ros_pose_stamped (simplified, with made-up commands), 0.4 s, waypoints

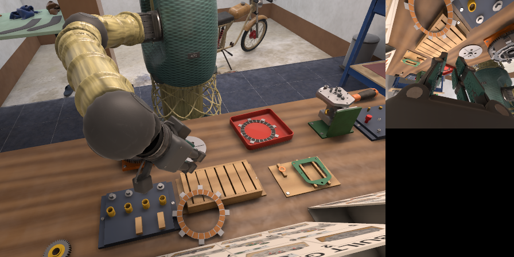R 923 -228 151, -39 46 -80, -88 -46 16, 22. Base. Camera 1267 -307 529, -73 19 -65, 29 96 -4
pose: {position: {x: 0.9235, y: -0.2279, z: 0.1512}, orientation: {x: -0.798, y: 0.513, z: 0.301, w: 0.093}}
gripper: {position: 0.0220}
base: {forward: 0.0000, left: 0.0000, turn_left: 0.000}

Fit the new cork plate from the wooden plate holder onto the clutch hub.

pose: {position: {x: 0.9248, y: -0.2173, z: 0.1316}, orientation: {x: -0.924, y: 0.311, z: 0.217, w: 0.039}}
base: {forward: 0.0001, left: 0.0000, turn_left: 0.001}
